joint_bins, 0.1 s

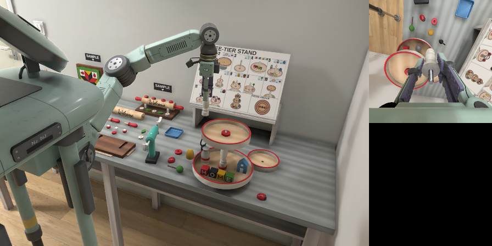R joints -8 122 81 65 63 110 -168, 701 -282 327, 1 0 -100, 97 23 1, 30. Torso joints 619. Base. Camera -345 -664 816, 79 36 -49, 42 -91 1

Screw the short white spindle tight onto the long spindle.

138 129 129 126 128 128 128 52 128 128 128 128
